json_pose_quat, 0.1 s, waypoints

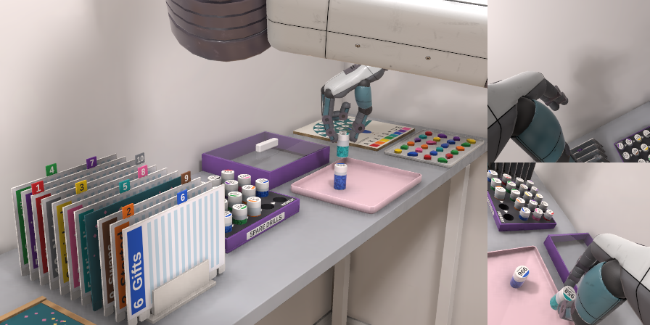R 777 -400 898, 1 0 -100, 82 58 1, 9, tips 21 37 153, 24 77 155, 9 54 87. L 831 66 1325, 0 0 -100, -100 0 0, 119, tips 22 14 152, 30 -130 154, 6 -130 154. Camera 145 890 1325, 54 -78 -33, -82 -57 0
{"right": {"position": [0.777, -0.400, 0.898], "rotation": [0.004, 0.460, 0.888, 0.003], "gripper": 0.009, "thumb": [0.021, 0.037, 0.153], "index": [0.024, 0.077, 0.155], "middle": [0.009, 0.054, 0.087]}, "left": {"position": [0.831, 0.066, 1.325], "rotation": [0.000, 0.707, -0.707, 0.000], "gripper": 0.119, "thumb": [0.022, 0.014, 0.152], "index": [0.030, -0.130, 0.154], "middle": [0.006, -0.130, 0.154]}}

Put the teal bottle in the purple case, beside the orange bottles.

{"right": {"position": [0.777, -0.354, 0.928], "rotation": [0.002, 0.458, 0.889, 0.002], "gripper": 0.000, "thumb": [0.023, 0.052, 0.148], "index": [0.027, 0.061, 0.150], "middle": [0.009, 0.054, 0.083]}, "left": {"position": [0.831, 0.065, 1.325]}}
